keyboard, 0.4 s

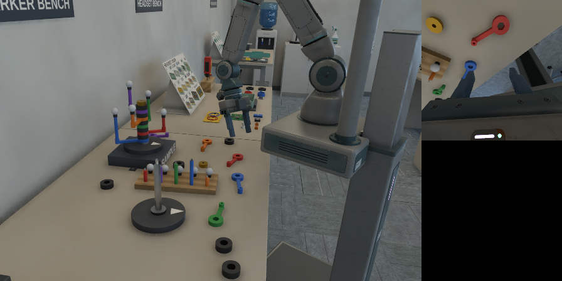R 119 433 1164, 23 93 -30, 81 -1 59, 66. Base. Camera 563, 1 37 93, 100 -3 0

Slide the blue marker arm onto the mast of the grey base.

> a5 f58 s80 k5 e4 l3 x6
